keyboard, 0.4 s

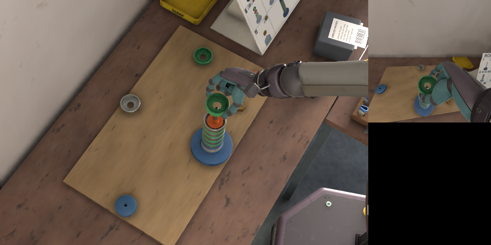R 93 1213 610, -41 87 -28, -56 0 83, 36, tips 15 12 124, 15 80 125, 7 45 63, -10 43 56, -22 42 51. Camera 1500, 1 91 42, 100 -1 0

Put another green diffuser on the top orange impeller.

> f41 x15
